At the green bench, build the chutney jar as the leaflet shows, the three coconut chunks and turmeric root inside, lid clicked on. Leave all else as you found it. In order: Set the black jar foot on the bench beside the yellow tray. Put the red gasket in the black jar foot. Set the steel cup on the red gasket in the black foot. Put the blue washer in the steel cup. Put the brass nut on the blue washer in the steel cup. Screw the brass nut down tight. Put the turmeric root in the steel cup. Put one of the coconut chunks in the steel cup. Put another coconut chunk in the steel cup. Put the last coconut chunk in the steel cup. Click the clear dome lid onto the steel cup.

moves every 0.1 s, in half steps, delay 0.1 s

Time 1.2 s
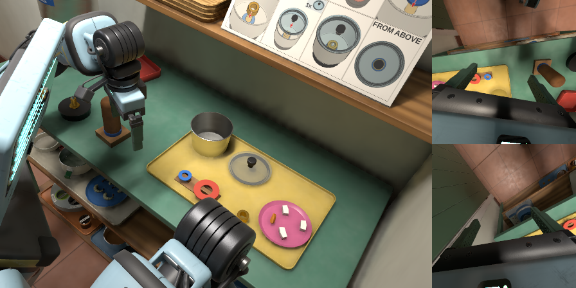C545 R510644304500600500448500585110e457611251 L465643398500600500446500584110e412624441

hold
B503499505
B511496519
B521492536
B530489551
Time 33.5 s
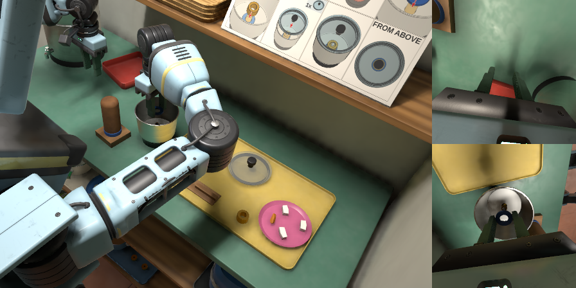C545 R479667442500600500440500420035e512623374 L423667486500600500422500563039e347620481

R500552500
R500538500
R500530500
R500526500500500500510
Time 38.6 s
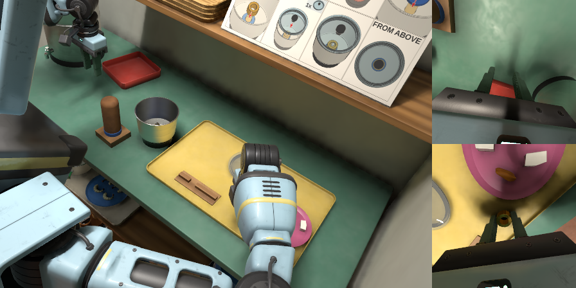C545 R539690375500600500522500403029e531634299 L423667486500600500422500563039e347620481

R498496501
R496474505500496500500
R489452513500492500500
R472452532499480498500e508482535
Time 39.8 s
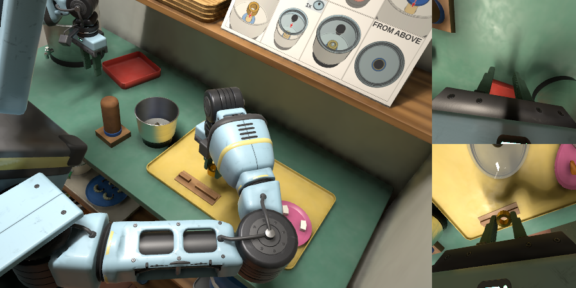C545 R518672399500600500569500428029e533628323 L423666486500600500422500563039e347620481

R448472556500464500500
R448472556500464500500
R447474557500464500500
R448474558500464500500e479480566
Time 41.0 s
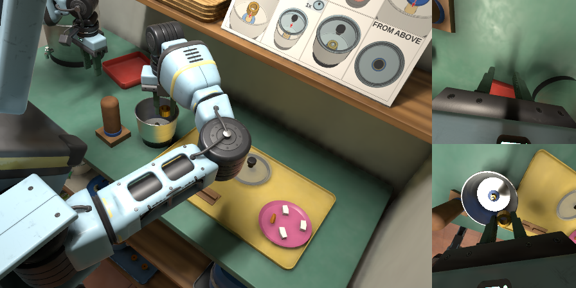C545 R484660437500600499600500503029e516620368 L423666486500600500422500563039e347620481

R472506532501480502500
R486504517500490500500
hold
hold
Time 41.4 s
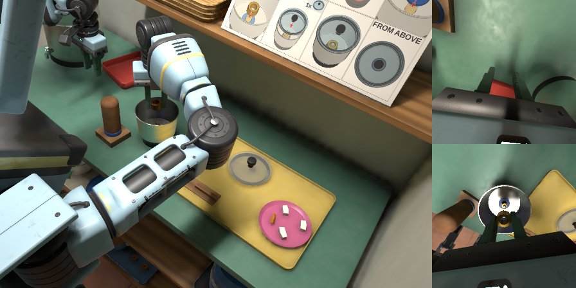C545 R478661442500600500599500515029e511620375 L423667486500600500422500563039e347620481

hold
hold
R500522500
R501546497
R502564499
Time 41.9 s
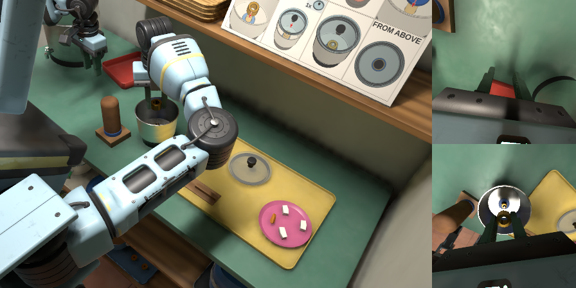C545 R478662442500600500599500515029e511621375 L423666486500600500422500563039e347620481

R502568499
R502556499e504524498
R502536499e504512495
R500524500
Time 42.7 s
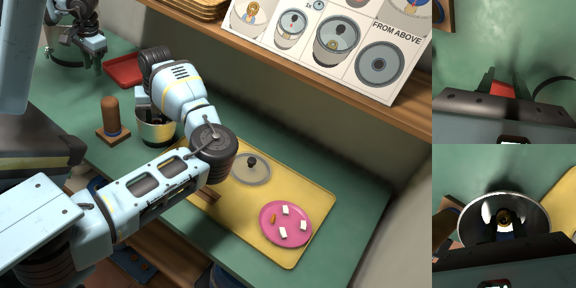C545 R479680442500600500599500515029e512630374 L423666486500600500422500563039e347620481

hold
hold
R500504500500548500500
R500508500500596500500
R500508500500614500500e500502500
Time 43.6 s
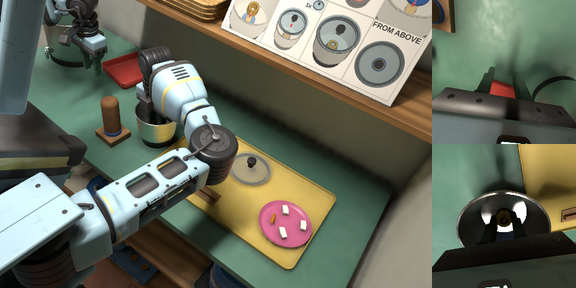C545 R479680442500600500567500425029e512631374 L423667486500600500422500563039e347620481

R502508499500616500500e501508497
R502508499500618500500e500508500
R500508500501616502500e500510500
R500508500501616502500e500506500
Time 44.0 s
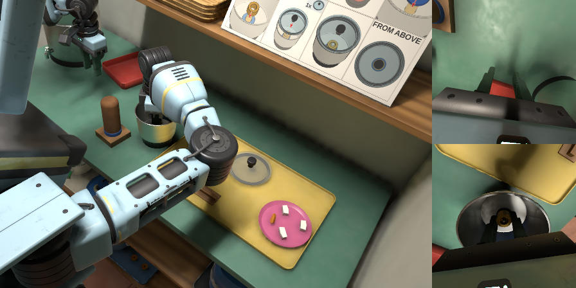C545 R479680442500600500485500401029e512632374 L423667486500600500422500563039e347620481

R501508497501618502500e503508496
R501508497501618502500e502506499
R500508500500616500500
R500508500500616500500
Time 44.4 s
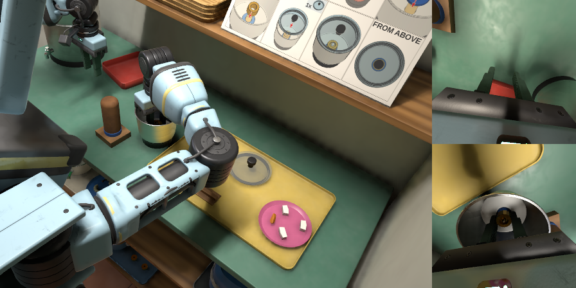C545 R479680442499600501415500448029e512632374 L423667486500600500422500563039e347620481

R499506498501616502500
R499506498501616502500e500506500
R499506498501616502500
R499506498501618502500
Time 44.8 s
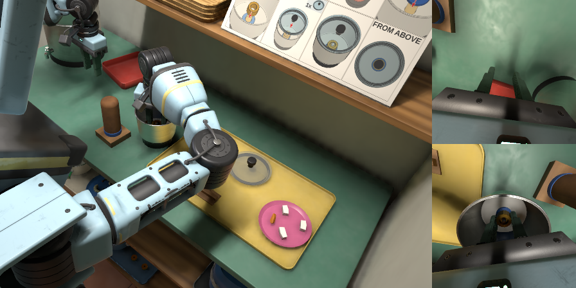C545 R479680442500600501405500531029e512634374 L423667486500600500422500563039e347620481

R500506500501618502500e500506500
R498506501501616502500
R498506501501616502500
R498506501502616504500e501508497
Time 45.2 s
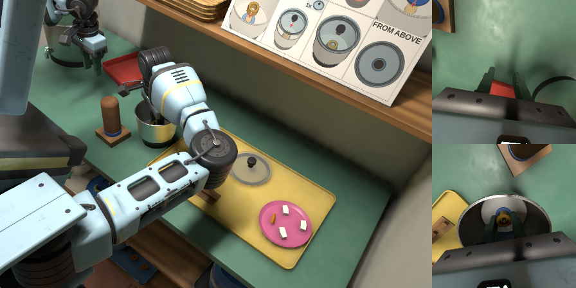C545 R479680442501600500463500593029e512635374 L423667486500600500422500563039e347620481

R498506501504616503500
R498504501503618501500
R498500501501608502510e500504500
R498500501503568501500
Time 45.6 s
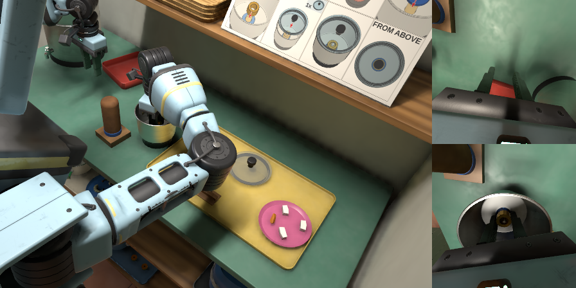C545 R479680442500600500547500588029e512636374 L423666486500600500422500563039e347620481

R500500500502526499500
hold
R501500502500492500500
R501500502500452500500
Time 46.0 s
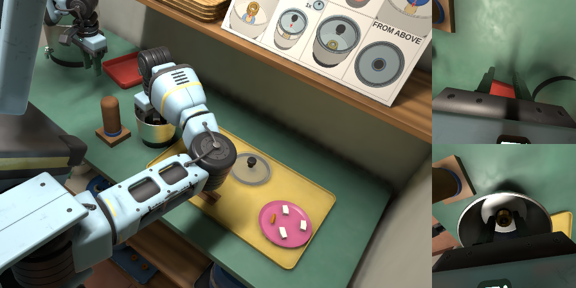C545 R479680442500600500572500570039e512636374 L423666486500600500422500563039e347620481

R500500500500410500500
R500500500500390500500
R500500500499388498500e502490499
R500500500499386498500
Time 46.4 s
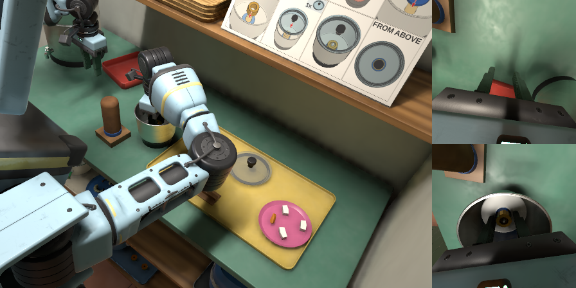C545 R479680442500600500524500597039e512636374 L423666486500600500422500563039e347620481

R500500500499386498500
R500500500500388500500e502492499
R500500500498388501500
R500498500499386498500
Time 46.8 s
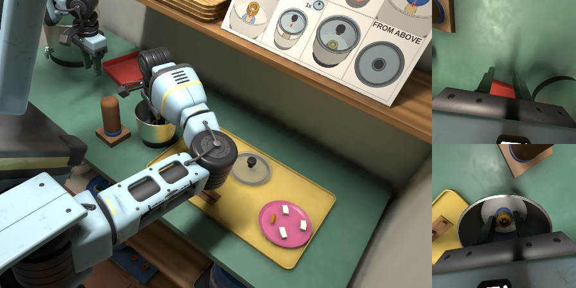C545 R479681442500600501442499582039e512634374 L423666486500600500422500563039e347620481

R500500500499386498500
R500500500499386498500e500492500
R500500500499386498500
R500500500499386498500
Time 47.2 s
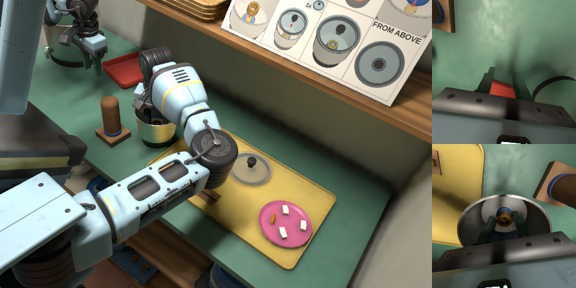C545 R479680442500600500401500510039e512633374 L423667486500600500422500563039e347620481

R500500500499388498500
R500500500499386498500e499492503
R499500498499386498500
R500500500500388500500
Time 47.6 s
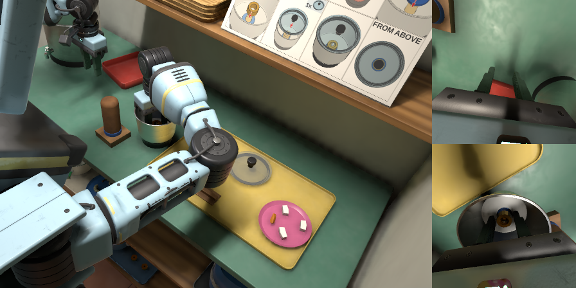C545 R479680442500600500427500431039e512633374 L423667486500600500422500563039e347620481

R500500500498386501500
R500500500499386498500e500492500
R500500500499386498500
R500498500499388498500
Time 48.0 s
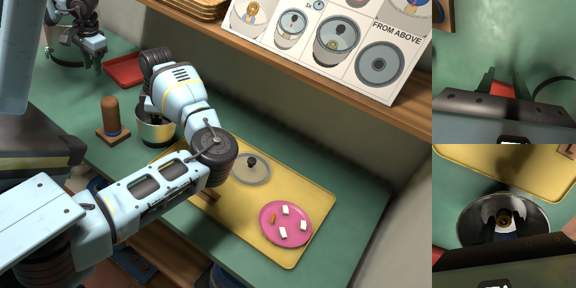C545 R479680442500600500504500400039e512632374 L423666486500600500422500563039e347620481

R500500500500388500500
R500500500500386500500e502494499
R500500500499386498500
R500500500499388498500
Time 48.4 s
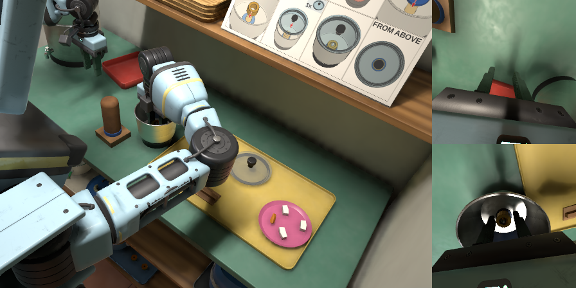C545 R479680442500600500578500437039e512631374 L423667486500600500422500563039e347620481

R500500500500388500500
R500500500500388500481e503494496
R500500500500420500500
R500500500499466498500
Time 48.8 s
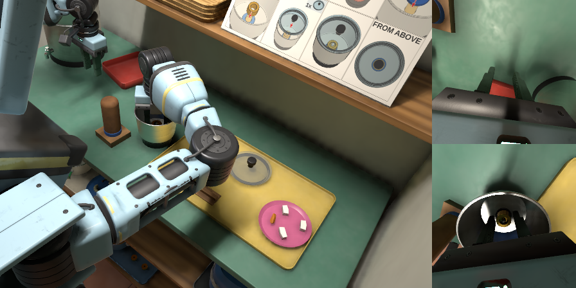C545 R479680442500600500599500517035e513631373 L423666486500600500422500563039e347620481

hold
R500500500500500500500
hold
R500500500500500500490
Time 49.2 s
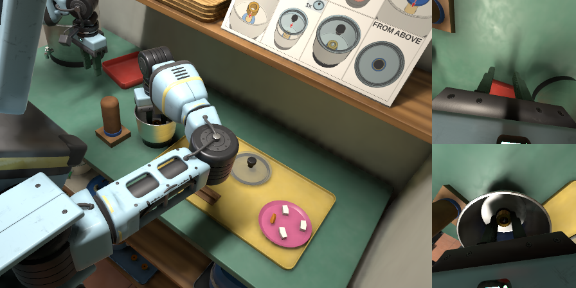C545 R479680442500600500595500532027e513630373 L423667486500600500422500563039e347620481

hold
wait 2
R500504500500548500500
R501506502500596500500
R501506502500612500500e497502504
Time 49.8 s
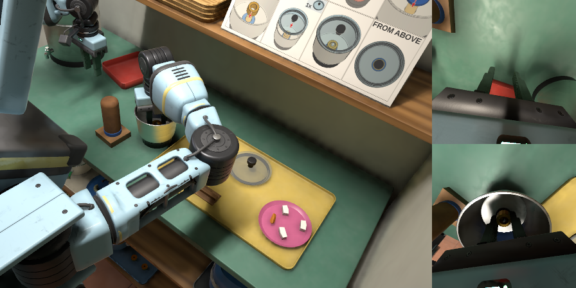C545 R479680442500600500598500518027e512631373 L423667486500600500422500563039e347620481

R501506502500612500500
R501506502503616501500
R501506502503614501500e503504496
R503506501501614502500
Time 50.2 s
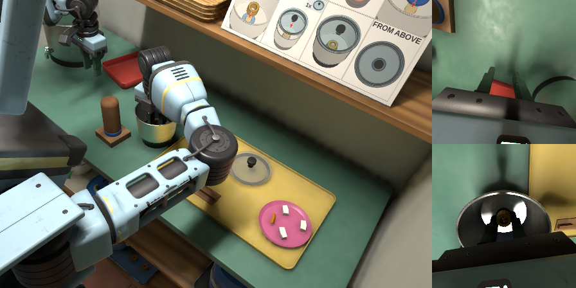C545 R479680442500600500579500438027e512632374 L423667486500600500422500563039e347620481

R503506501501616502500
R500506500503614501500e500508500
R500506500503614501500
R500506500503614501500e503502496
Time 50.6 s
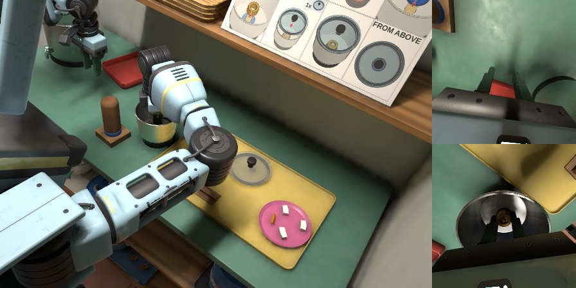C545 R479680442501600500506500400027e512632374 L423666486500600500422500563039e347620481

R500506500503616501500
R502506499503614501500
R502506499503614501500e503506496
R499506498503616501500
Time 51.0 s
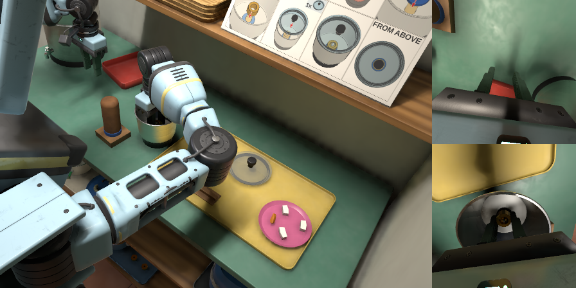C545 R479680442501600500429500430027e512633374 L423667486500600500422500563039e347620481

R499506498503616501500
R500508500501614502500e501510497
R500508500501614502500e500504500
R499506498502614499500e500506500
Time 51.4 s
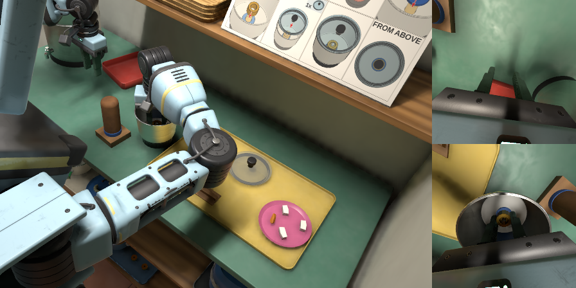C545 R479680442500600499400500508027e512634374 L423666486500600500422500563039e347620481

R499506498502616499500
R500506500503614501500
R498506501503614501500e501506497
R498506501502616499500
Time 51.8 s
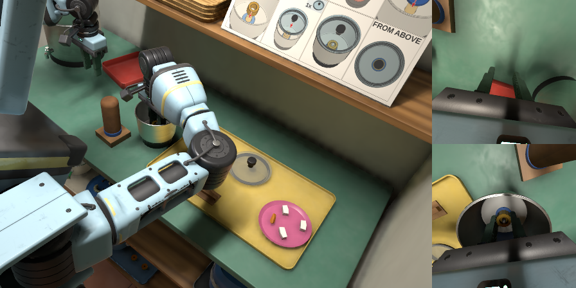C545 R479681442500600499440500580027e512635374 L423667486500600500422500563039e347620481

R498506501503616501500
R500506500503614501500e502508499
R500502500503614501500
R500500500503614501512
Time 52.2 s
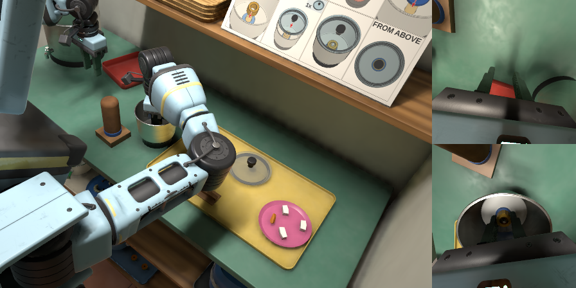C545 R479681442500600499521501598027e511636374 L423667486500600500422500563039e347620481

R499498503503580501500
R499498503503534501500
R500500500
hold
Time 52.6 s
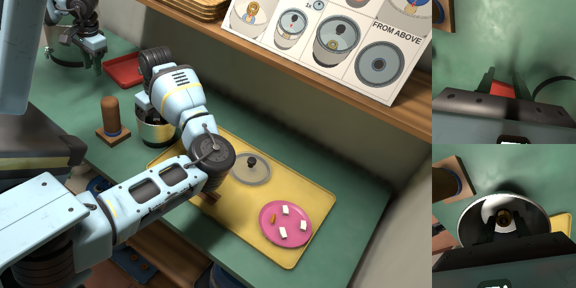C545 R479680442500600500571500570039e511638374 L423666486500600500422500563039e347620481

R500500500499466498500e500492500
R500500500499420498500e504476498
R500500500499392498500e505468497
R502500499498386501500
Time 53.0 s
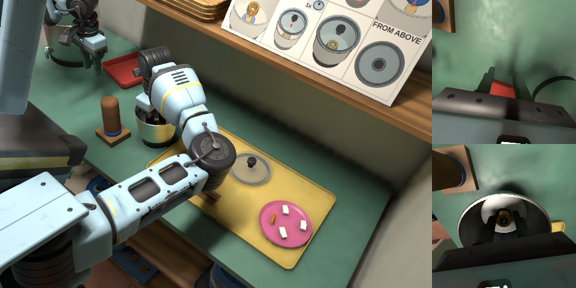C545 R479680442500600500549500587039e512636374 L423666486500600500422500563039e347620481

R500500500498388501500e502490499
R500500500499388498500
R500500500499386498500
R500500500499386498500e500494500
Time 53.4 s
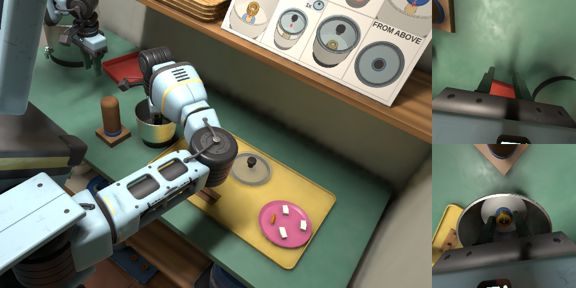C545 R479680442500600500467500594039e512633374 L423667486500600500422500563039e347620481

R500500500499388498500
R500498500498388501500
R500500500498386501500
R500500500499386498500e500494500
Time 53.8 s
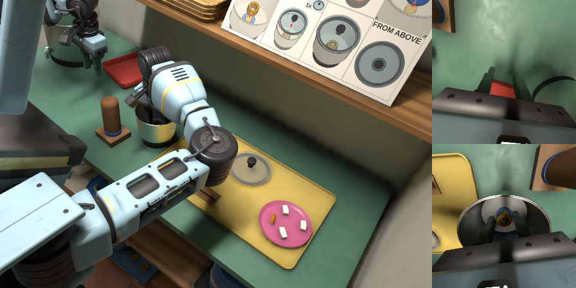C545 R479680442500600500407500537039e512632374 L423666486500600500422500563039e347620481

R500500500499386498500
R500500500499388498500
R500502500499386498500e502496499
R500500500497386499500
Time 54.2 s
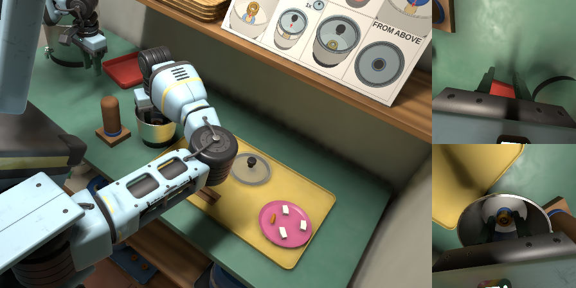C545 R479680442501600500411501454039e512632374 L423667486500600500422500563039e347620481

R500498500497388499500
R500500500500386500500e503496496
R500500500500386500500
R500500500499388498500
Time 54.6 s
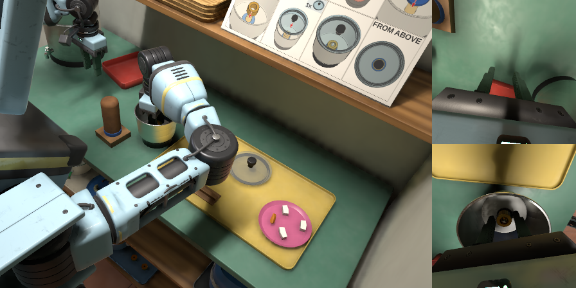C545 R479680442500600500476500403039e512631374 L423666486500600500422500563039e347620481

R500500500499386498500
R500500500497386499500e500494500
R500500500497386499500
R500500500500388500500
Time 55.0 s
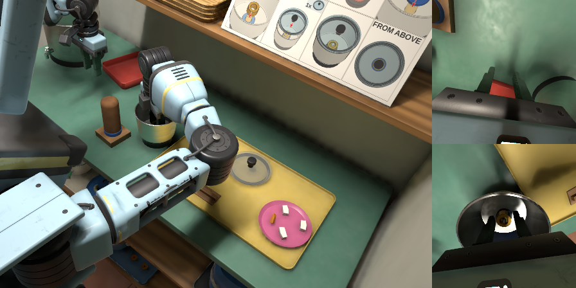C545 R479680442500600500558500418039e512630374 L423667486500600500422500563039e347620481

R500500500500388500500e503496496
R500500500499388498500
R498498501499388498500
R500500500500408500481
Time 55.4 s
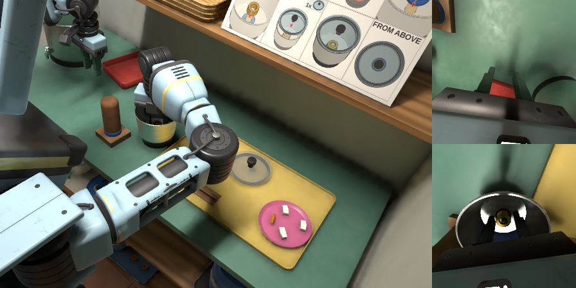C545 R479680442500600500599500489039e512630374 L423666486500600500422500563039e347620481

R500500500500452500500
R500500500500486500500
hold
hold
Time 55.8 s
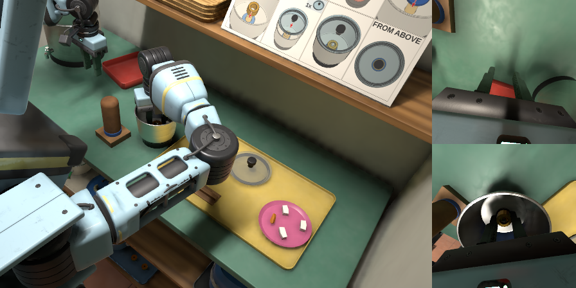C545 R479680442500600500595500532028e512630374 L423667486500600500422500563039e347620481

hold
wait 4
R500502500500548500500e500496500
R500506500500596500500
R500506500500612500490
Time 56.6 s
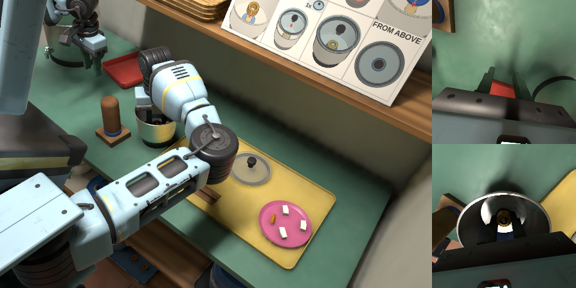C545 R479680442500600500600500508027e512630374 L423667486500600500422500563039e347620481

R500506500500612500500e501502497
R500506500501614502500
R500506500503614501500
R500506500502614499500e500506500
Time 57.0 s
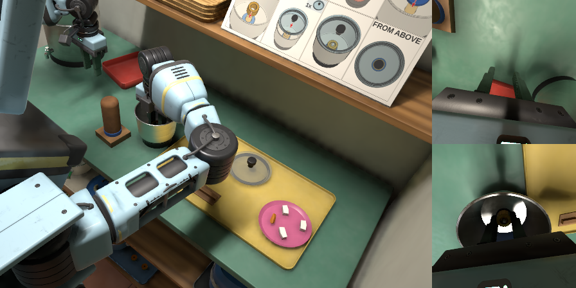C545 R479680442500600500572500430027e512630374 L423666486500600500422500563039e347620481

R500506500501614502500
R500506500501614502500e503502496
R500506500503612501500
R500506500503614501500
